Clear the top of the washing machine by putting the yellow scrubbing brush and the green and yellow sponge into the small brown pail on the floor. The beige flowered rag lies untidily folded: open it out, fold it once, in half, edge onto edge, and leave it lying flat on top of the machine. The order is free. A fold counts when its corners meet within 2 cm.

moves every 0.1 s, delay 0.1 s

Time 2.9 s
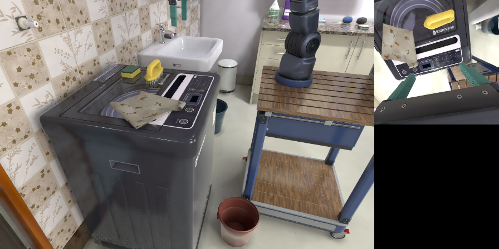C535 R493548500500600500531500595110e606457544

hold
R498501501500498500500
R494504503501496499497
R486509507503491498500
R478514511505486496494
R469520516507480494500
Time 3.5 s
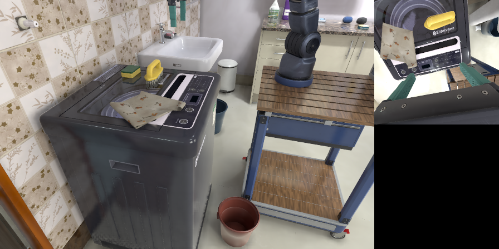C535 R492549501501600501527499596107e604458544

R461524520508475493500
R455528523509471492500
R453529525509469492496
R452530525509469492500
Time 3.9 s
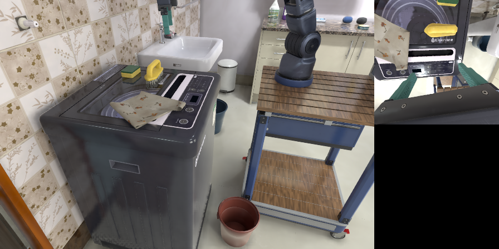C535 R480556507507599511500489599104e590464541

R452529524509469492500
R452529524509470491500
R452529524508470489500
R453529525508471487500
